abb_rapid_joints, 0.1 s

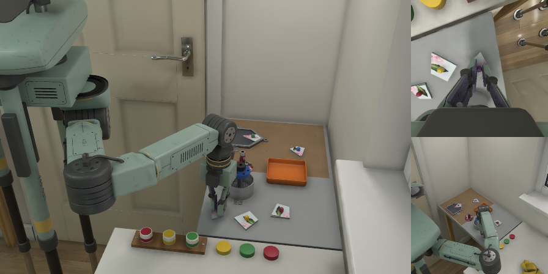R joints 79 99 -88 130 -82 85 -16, 581 -83 28, 0 0 -100, -92 38 0, 11. Torso joints 602. Base. Camera 600 -1069 883, -5 84 -54, 100 5 0
MoveAbsJ [78.9,98.8,-88.4,130.4,-82.3,85.4,-16.1], vmax, fine, tool0;
g_MoveTo 10.7;
Set_torso [602.5];
Set_base [0.0,0.0,0.0];

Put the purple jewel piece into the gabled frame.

MoveAbsJ [79.1,99.7,-86.5,130.2,-80.4,86.3,-16.4], vmax, fine, tool0;
g_MoveTo 6.6;
Set_base [-0.1,-0.1,0.0];
